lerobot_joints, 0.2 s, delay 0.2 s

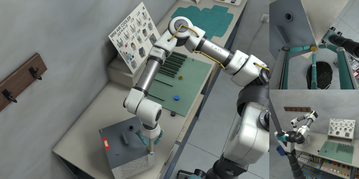R joints 110 7 -110 103 -74 69 88, 357 116 244, 0 0 -100, -100 -3 0, 38, tips 0 -26 199, 22 13 200, -22 13 200. Torso joints 492. Base. Camera 146 506 1217, 36 -52 -78, -87 -49 -7
{"j1.pos": 110.1, "j2.pos": 7.1, "j3.pos": -110.1, "j4.pos": 103.3, "j5.pos": -73.8, "j6.pos": 69.1, "j7.pos": 88.2, "grip.pos": 22, "thumb_x.pos": 0.0, "thumb_y.pos": -25.6, "thumb_z.pos": 199.2, "index_x.pos": 22.0, "index_y.pos": 12.8, "index_z.pos": 199.5, "middle_x.pos": -21.7, "middle_y.pos": 12.6, "middle_z.pos": 199.6, "t1.pos": 492.1, "forward.pos": 0.0, "left.pos": 0.0, "turn_left.pos": 0.0}

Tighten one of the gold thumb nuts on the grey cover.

{"j1.pos": 108.5, "j2.pos": 7.3, "j3.pos": -108.4, "j4.pos": 103.2, "j5.pos": -75.1, "j6.pos": 71.2, "j7.pos": 69.5, "grip.pos": 22, "thumb_x.pos": 0.0, "thumb_y.pos": -25.7, "thumb_z.pos": 199.1, "index_x.pos": 22.2, "index_y.pos": 12.8, "index_z.pos": 199.5, "middle_x.pos": -21.8, "middle_y.pos": 12.6, "middle_z.pos": 199.6, "t1.pos": 492.1, "forward.pos": 0.1, "left.pos": 0.0, "turn_left.pos": 0.0}
